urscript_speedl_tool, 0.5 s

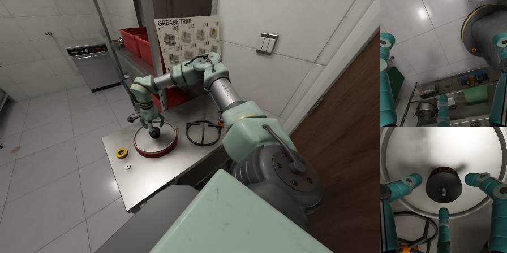R -197 495 482, 0 100 0, -18 0 98, 71, tips 0 -44 146, 38 22 147, -38 22 147. L -502 328 -62, 0 100 0, 69 0 73, 142, tips 0 82 147, 71 -41 147, -71 -41 147. Base. Head -47 45. Camera 598, 0 70 71, 100 0 0

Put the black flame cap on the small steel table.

speedl(in_tool([0.001, 0.001, 0.003, 0.00, 0.00, 0.00]), a=5) # right
rq_move(181) # right
set_thumb([0.000, 0.016, -0.001]) # right
set_index([-0.013, -0.008, -0.002]) # right
set_middle([0.017, -0.011, -0.002]) # right
speedl(in_tool([0.000, 0.000, 0.000, 0.00, 0.00, 0.00]), a=5) # left
rq_move(0) # left
set_thumb([0.000, 0.000, 0.000]) # left
set_index([0.000, 0.000, 0.000]) # left
set_middle([0.000, 0.000, 0.000]) # left
set_base([0.000, 0.000, 0.000])
set_head([0.00, 0.00])
